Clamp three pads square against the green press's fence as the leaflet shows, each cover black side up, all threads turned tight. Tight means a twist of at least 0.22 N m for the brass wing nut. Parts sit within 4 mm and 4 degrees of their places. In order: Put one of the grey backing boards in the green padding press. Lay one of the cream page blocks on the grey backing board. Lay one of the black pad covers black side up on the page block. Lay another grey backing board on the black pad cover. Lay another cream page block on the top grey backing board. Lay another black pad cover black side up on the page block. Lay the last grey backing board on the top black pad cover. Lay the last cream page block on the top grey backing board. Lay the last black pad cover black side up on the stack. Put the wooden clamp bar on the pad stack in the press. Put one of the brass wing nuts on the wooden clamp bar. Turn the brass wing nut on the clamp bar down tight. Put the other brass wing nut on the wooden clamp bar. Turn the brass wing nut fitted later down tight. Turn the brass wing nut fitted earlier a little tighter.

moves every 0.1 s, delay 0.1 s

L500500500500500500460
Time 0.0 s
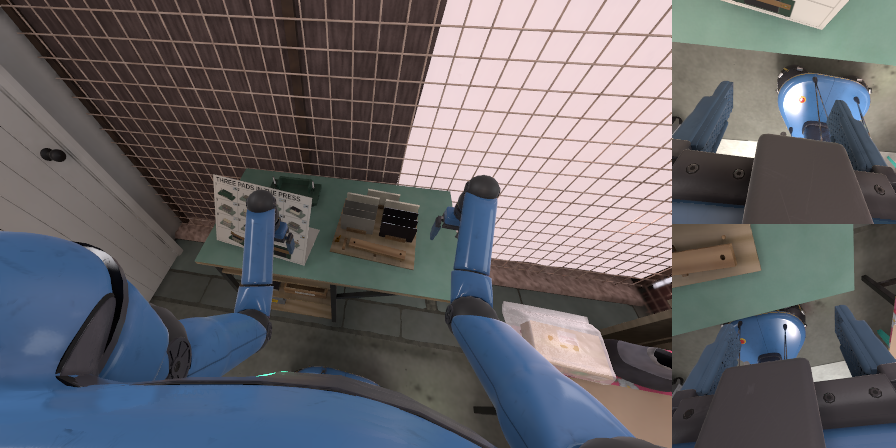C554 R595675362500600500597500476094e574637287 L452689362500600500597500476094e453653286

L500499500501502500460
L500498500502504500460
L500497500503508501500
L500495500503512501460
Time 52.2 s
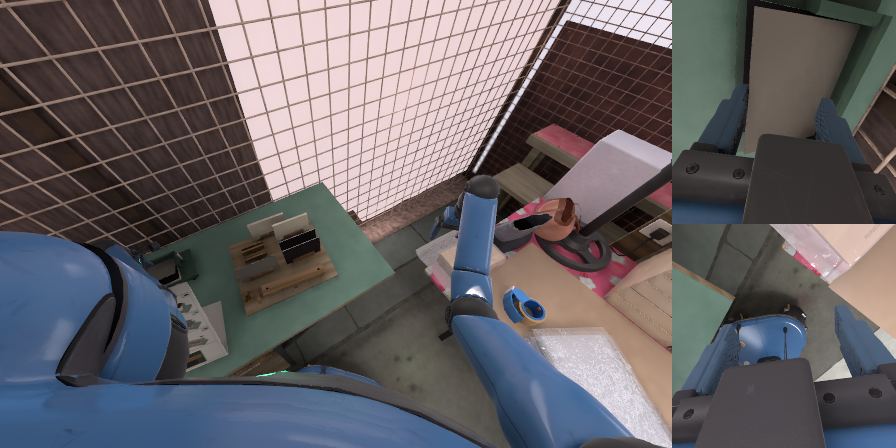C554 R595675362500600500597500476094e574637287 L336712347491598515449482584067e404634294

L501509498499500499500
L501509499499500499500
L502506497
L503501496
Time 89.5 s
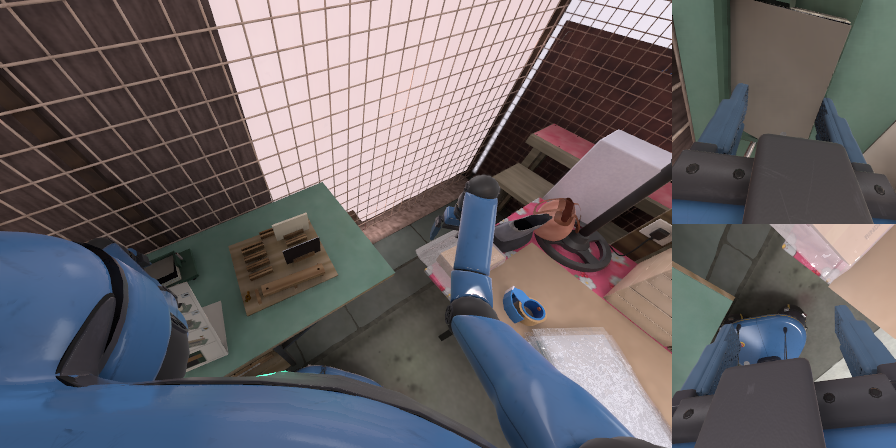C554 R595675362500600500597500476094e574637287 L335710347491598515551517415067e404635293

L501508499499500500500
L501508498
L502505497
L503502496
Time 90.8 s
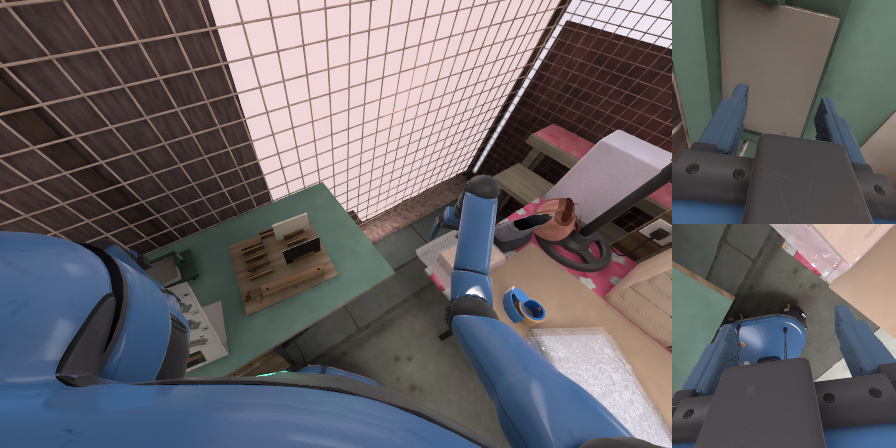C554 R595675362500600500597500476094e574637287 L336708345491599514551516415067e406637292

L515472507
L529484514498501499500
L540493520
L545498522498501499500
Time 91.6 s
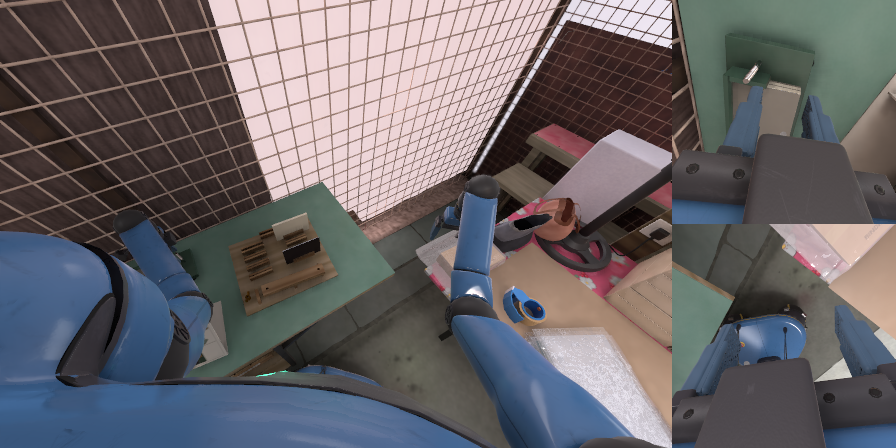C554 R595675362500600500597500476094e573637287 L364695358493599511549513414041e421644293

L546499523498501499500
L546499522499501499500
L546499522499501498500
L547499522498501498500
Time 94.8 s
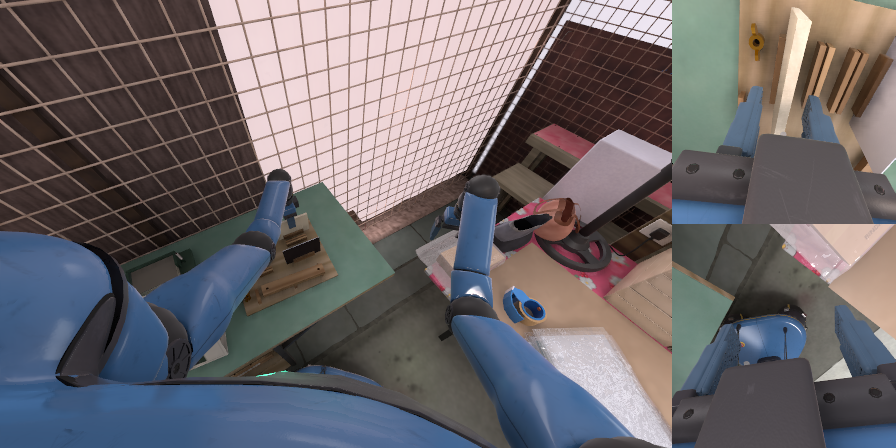C554 R595675362500600500597500476094e573637287 L456706403501600500543500410041e454629325

hold
hold
hold
hold
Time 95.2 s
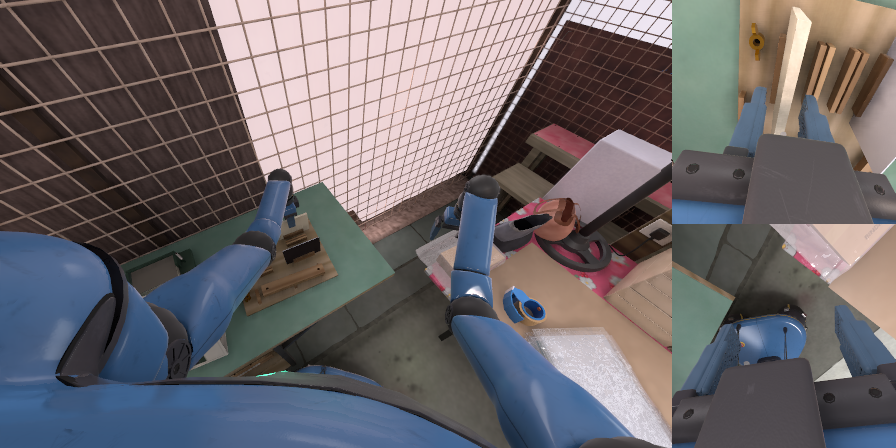C554 R595675362500600500597500476094e573637287 L456705403500600500543500410027e455629325

hold
hold
hold
hold
L500494500
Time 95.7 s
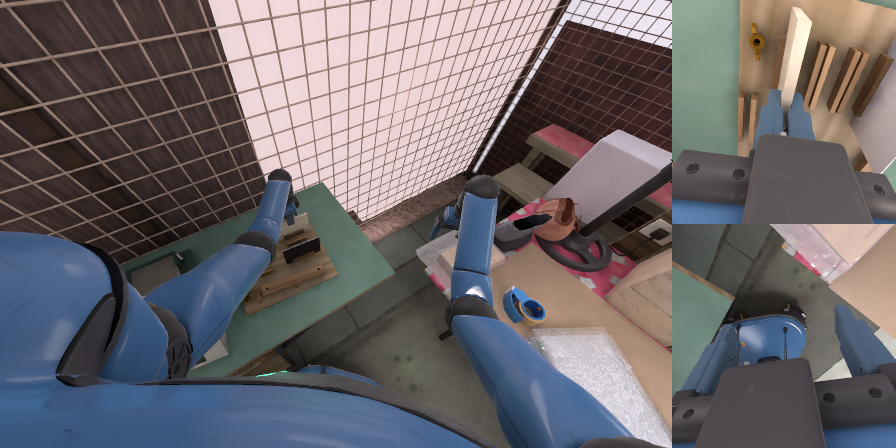C554 R595675362500600500597500476094e573637287 L456705403500600500543500410008e455629325

L500487500
L500475500
L499465499
L499460499
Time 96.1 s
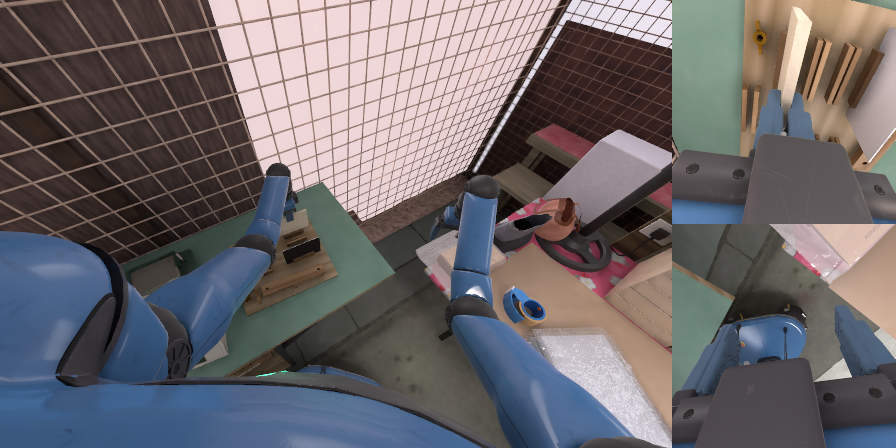C554 R595675361500600500597500476094e574637287 L456699403500600500543500410008e455630323

L500458499
L500457500
L497460499
L485471495501500500500
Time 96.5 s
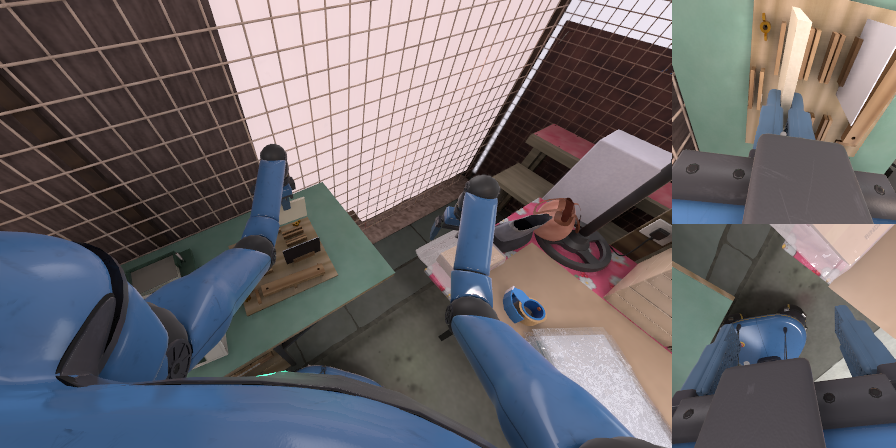C554 R595675362500600500597500476094e574637287 L456679402500600500543500410008e454631323

L472484489501499500500
L460495484502499501500
L454500482502499502500
L452502481502499501500
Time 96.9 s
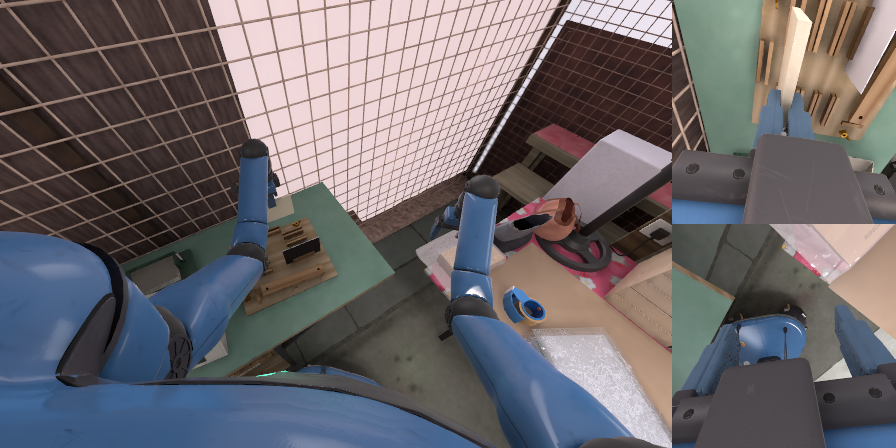C554 R595675361500600500597500476094e573637287 L444673398499600502544503410008e449634319

L451503481502499501500
L452503481503499502500
L452502481503499502500
L452502481502499502500
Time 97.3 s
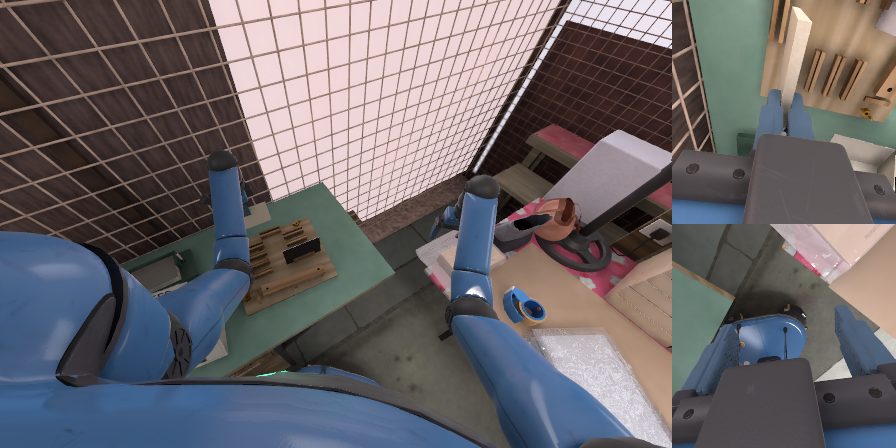C554 R595675362500600500597500476094e574637287 L420674389497600507545508411008e441639311

L452502481502498502500
L452503481503498502500
L452503481
L452502482502499502500
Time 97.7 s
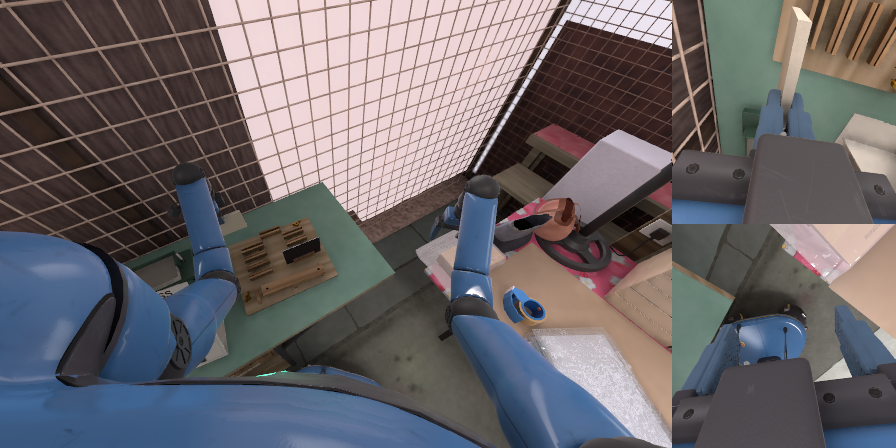C554 R595675362500600500597500476094e574637287 L399676380495599511547512413008e434642305

L452502482503499502500
L452502481503499502500
L452502480503499502500
L452502481
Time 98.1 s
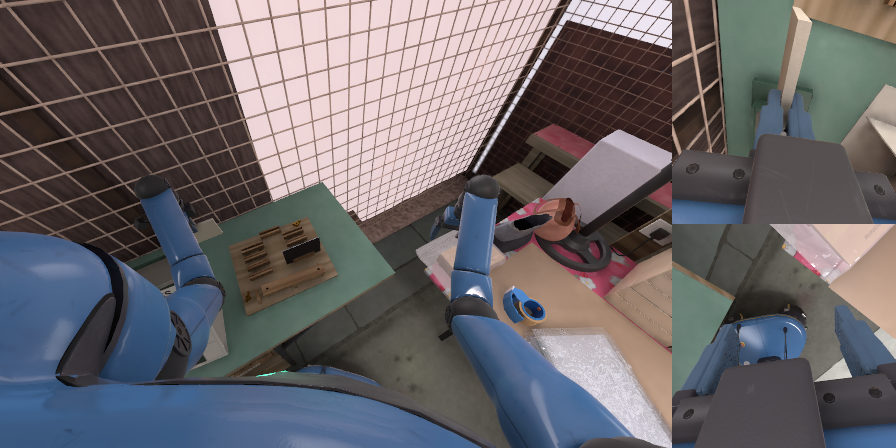C554 R595675362500600500597500476094e574637287 L380677373493599514548516414008e426642301

L452501481502499501500
L452501481503498502500
L452502481503499502500
L452502481503499502500
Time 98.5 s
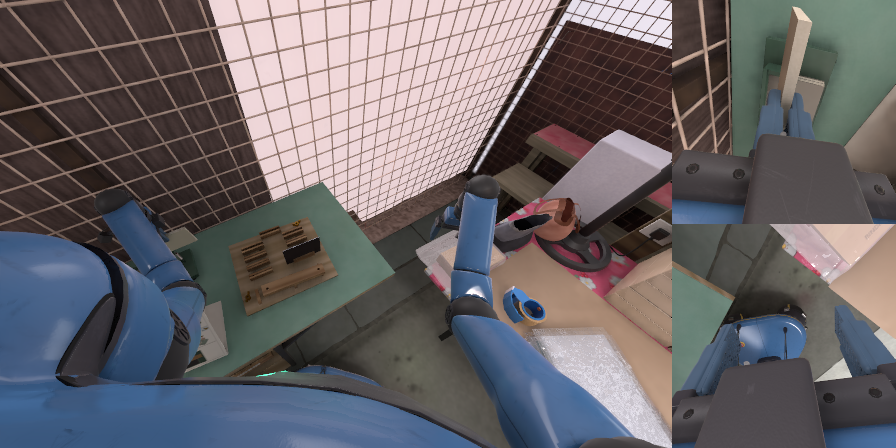C554 R595675362500600500597500476094e574637287 L356678364490598518549520415008e417640298

L453502481503499502500
L457504483502499502500
L463508485502499501500
L477516491501499501500
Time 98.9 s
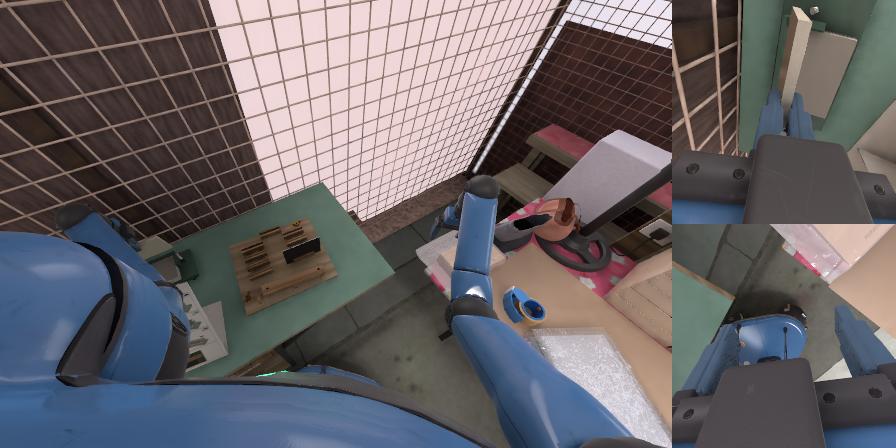C554 R595675362500600500597500476094e574637287 L335681356488597521550525417008e406635296

L490521496
L498519499
L500512500
L501505500
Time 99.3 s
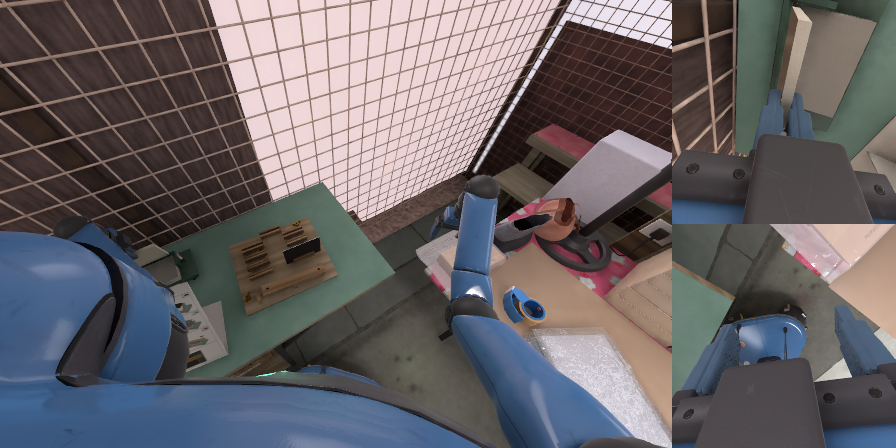C554 R595675362500600500597500476094e574637287 L331688354487597522550525417008e403633295

hold
hold
L500506502501500500500
L500512504
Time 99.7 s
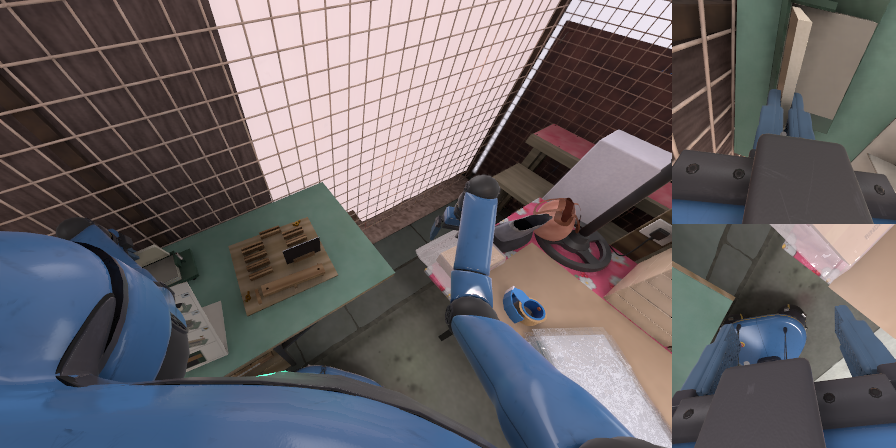C554 R595675362500600500597500476094e574637287 L331690354487597522550526417008e403633295

L500511504
L499508502500500501540
L500504500500500500540
L500501500500500500540
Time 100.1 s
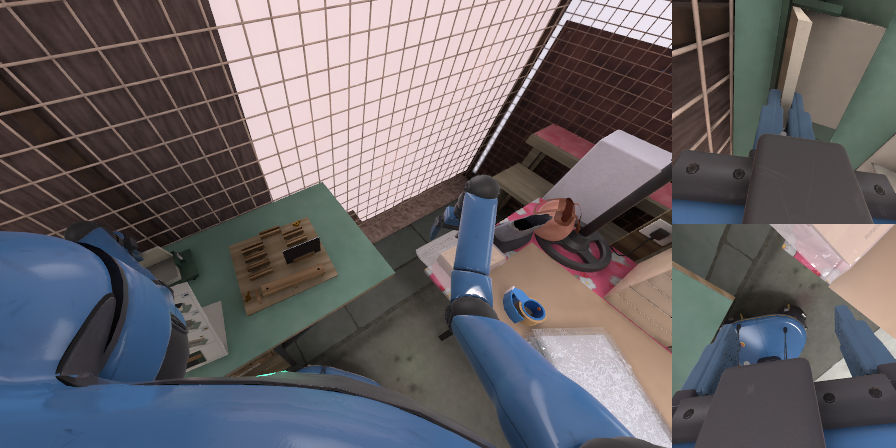C554 R595675362500600500597500476094e574637287 L330695356487597522550526417010e403632295

L500500499500500500540
L501500499500500500535
hold
hold
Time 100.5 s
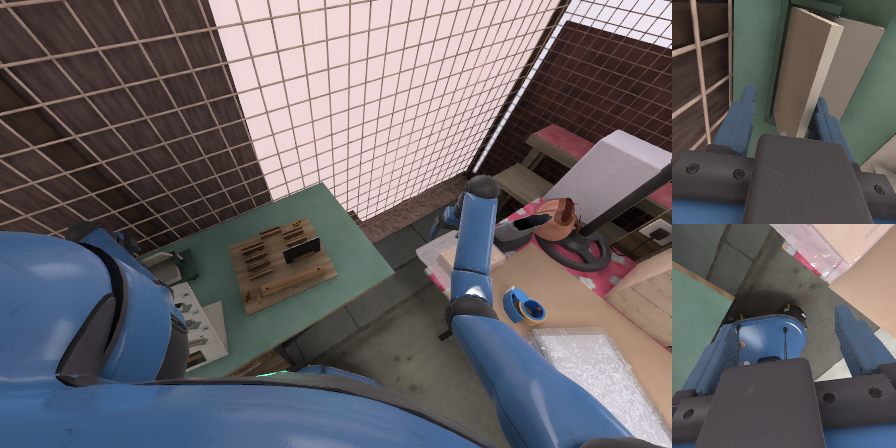C554 R595675362500600500597500476094e574637287 L330695356487597523550526417052e403632296

hold
hold
L501503497
L503506493499500499500
L505509490498500499500
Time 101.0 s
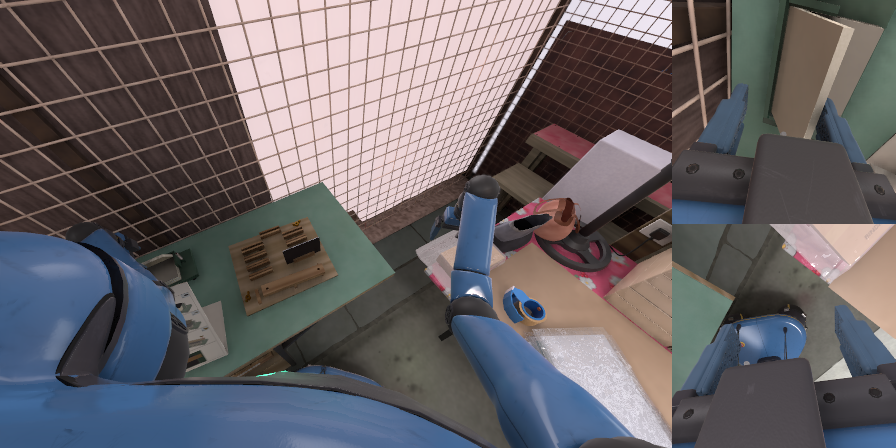C554 R595675362500600500597500476094e574637287 L331696355487597522550526417067e403633295

L507511488498500499500
L508514488498500498500
L506514490498500498500
L505514492498500499500
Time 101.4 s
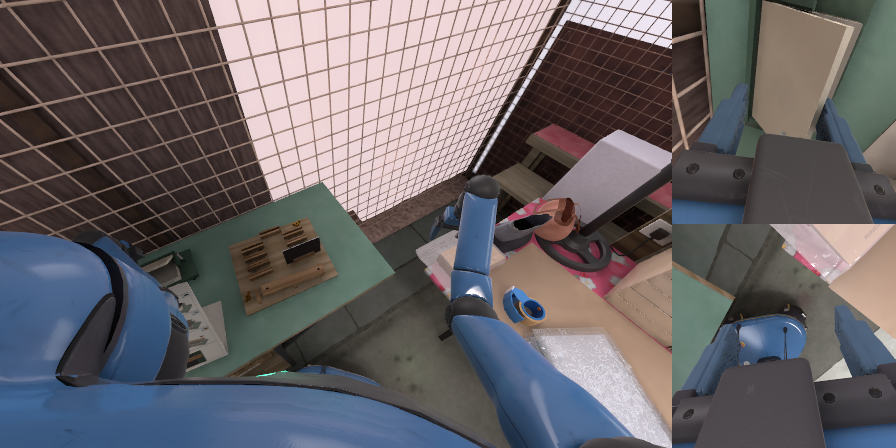C554 R595675362500600500597500476094e574637287 L334701350489598519550522416067e405635293

L504514493498500499500
L504514495498500499500
L502513496498500499500
L502511497498500499500
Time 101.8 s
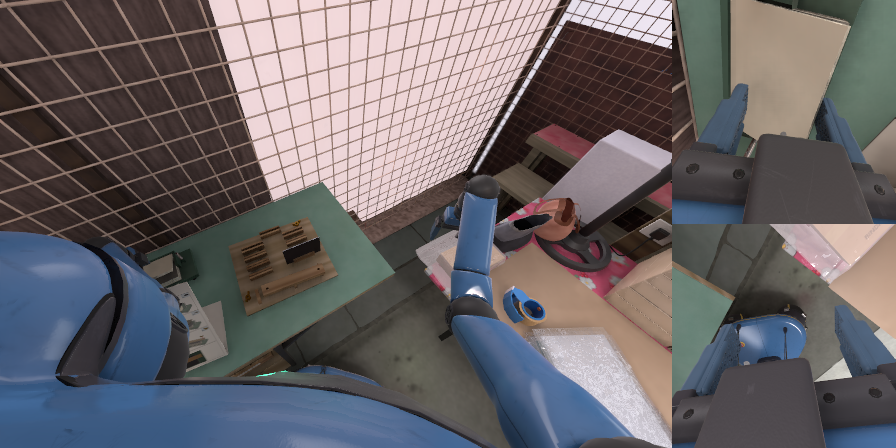C554 R595675362500600500597500476094e574637287 L336708347491598516551518416067e405636292

L501508498
L501509499499500500500
L501509499
L502505498
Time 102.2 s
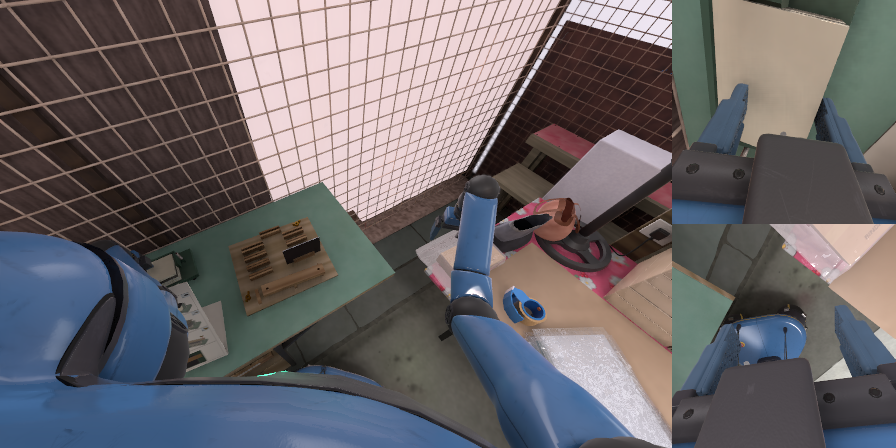C554 R595675362500600500597500476094e574637287 L336713346492599514551516415067e404635293

L502501496
hold
hold
hold
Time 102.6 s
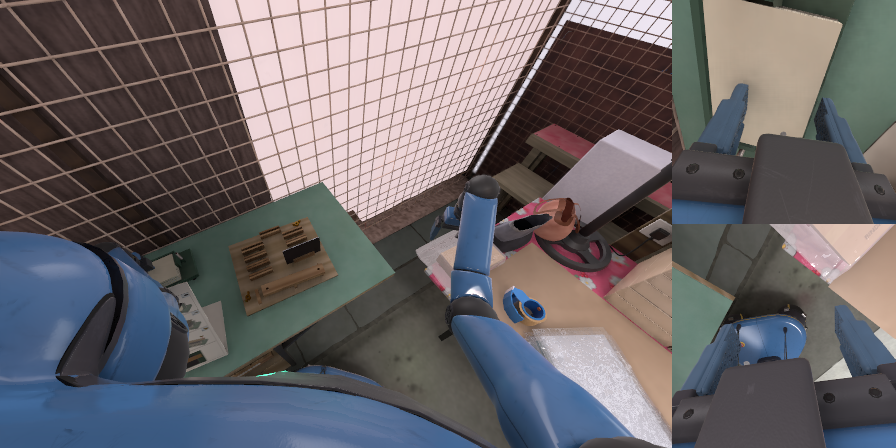C554 R595675362500600500597500476094e573637287 L337713345492599514551516415067e405636292

hold
L500494500
L500486500
L500475499
L502466500500500499467
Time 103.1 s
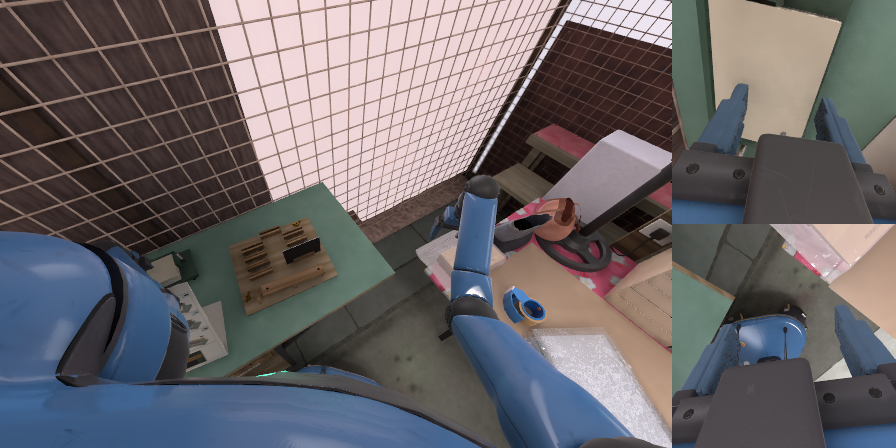C554 R595675362500600500597500476094e574637287 L337711345492599514551516415067e406636292

L509467502
L519474504499500499500
L534485507498501499500
L546494510
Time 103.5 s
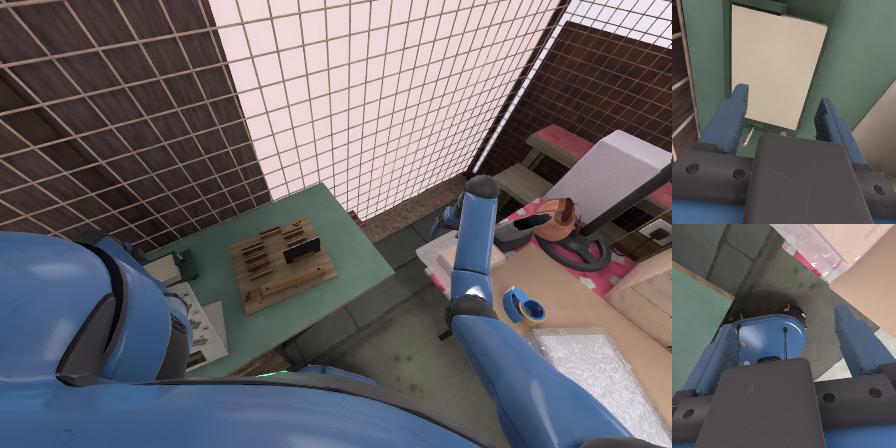C554 R595675362500600500597500476094e574637288 L341697346492599514551516415060e410640291

L551499511498501499500
L552500511498501499500
L552500511498501499500
L552500511498501498500
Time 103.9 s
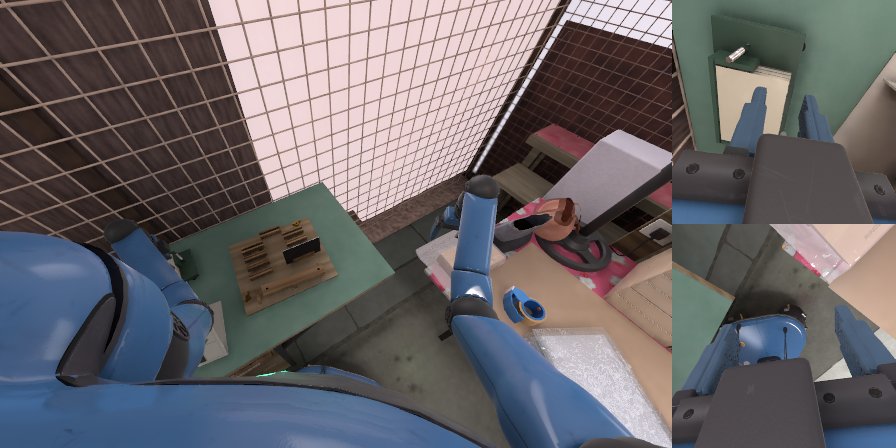C554 R595675362500600500597500476094e573637287 L359695350493599511550513414034e423647288

L552500511499501498500
L551499511499501499500
L551499511498502499500
L552499511498502498500
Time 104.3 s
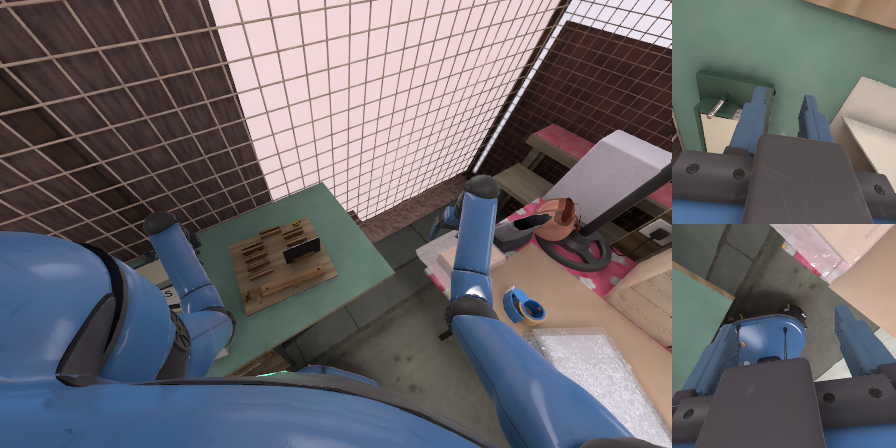C554 R595675362500600500597500476094e574637287 L385695355494599509549511413034e434651286

L552500511498501498500
L551500512
L551499511499501499500
L551499511498501498500
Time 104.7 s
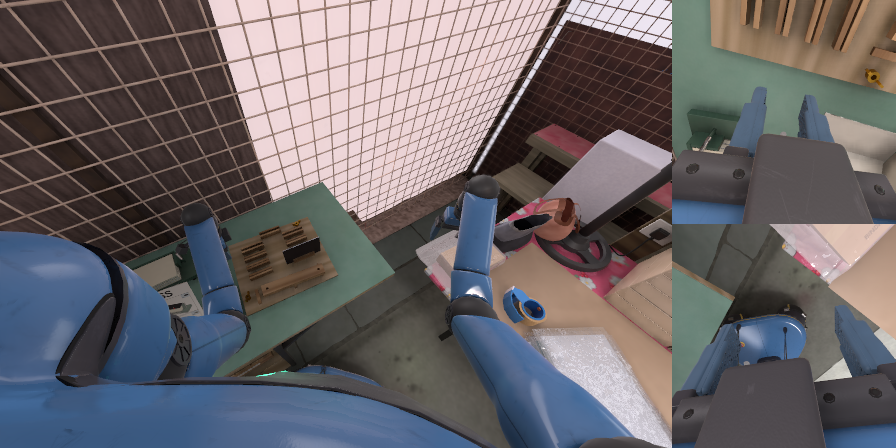C554 R595675362500600500597500476094e573637287 L408695361496600506547508412034e442653285

L551499511498501498500
L551499511
L551499512499501499500
L551499512498502498500
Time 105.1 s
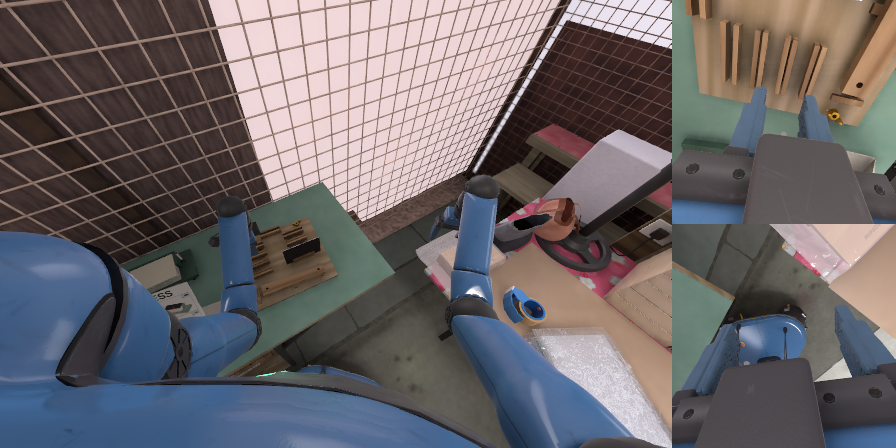C554 R595675362500600500597500476094e574637287 L431694365497600504546505411034e448653286

L552499511
L551499511499501498500
L549498511498501498500
L545498509
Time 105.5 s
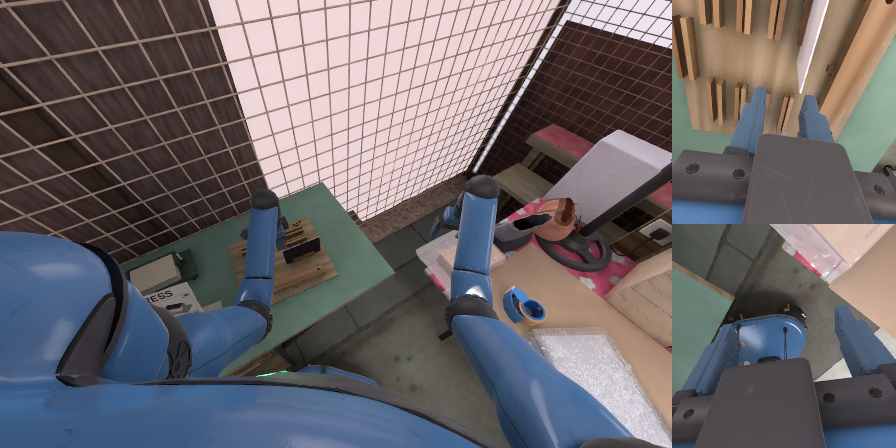C554 R595675362500600500597500476094e573637287 L454694370499600502544502410034e454651291

L533499507499501499500
L520500504
L509499502
hold
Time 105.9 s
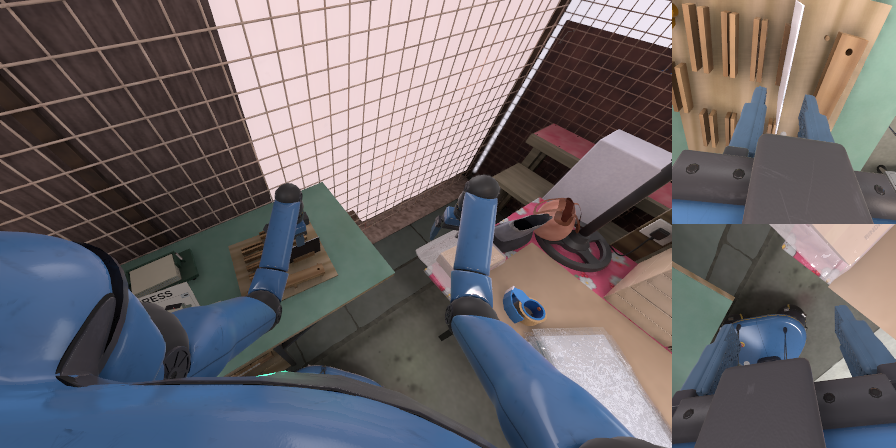C554 R595675362500600500597500476094e573637287 L469694374500600500543500410034e458649296

hold
hold
L500507500
L500515499
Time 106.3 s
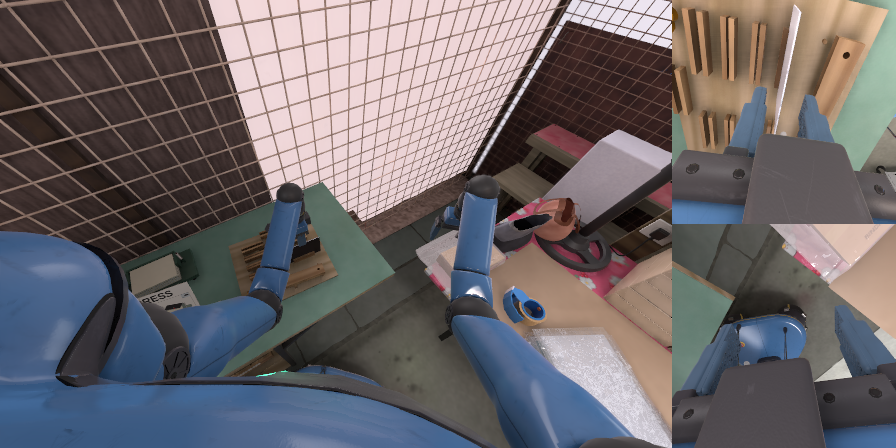C554 R595675362500600500597500476094e574637287 L470693374500600500543500410034e459649296

L500521499
L500523500
L500519500
L500512499
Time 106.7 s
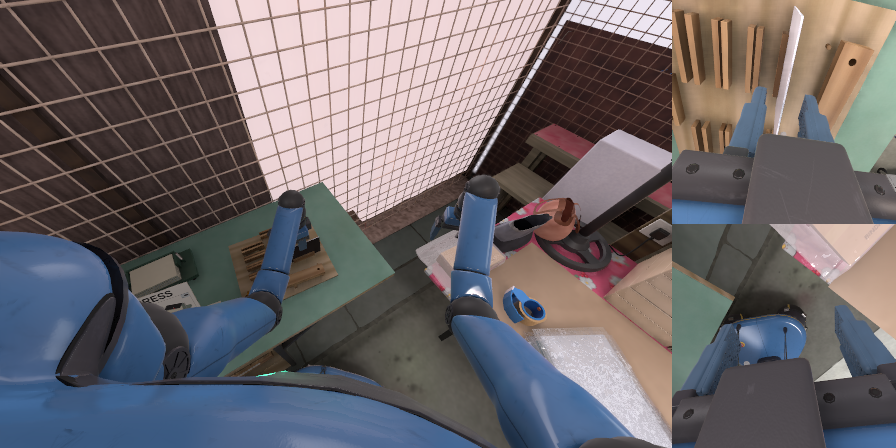C554 R595675362500600500597500476094e573637287 L470702374500600500543499410034e458649295

L500505499
L500501500
hold
L500499500500500500466
